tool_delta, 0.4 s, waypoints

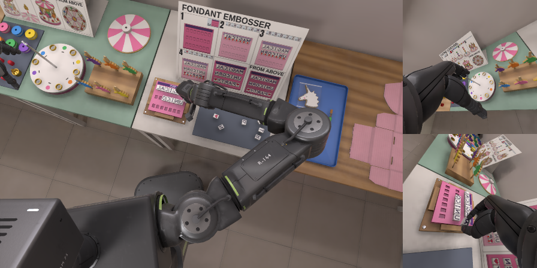R -70 830 301, 1 100 0, -73 1 68, 7, tips 13 26 104, 13 53 105, 6 38 53, -9 35 47, -18 35 43. L -499 559 291, 0 100 0, 17 0 -99, 81, tips 13 10 103, 18 -89 104, 3 -90 105, -11 -90 102, -24 -88 86. Base. Camera 909, -1 98 20, 100 1 0

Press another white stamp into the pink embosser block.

R525544499499500555493t501511496i502488496m500500500r500500500l501499501 L500500500500500500500 B500500500
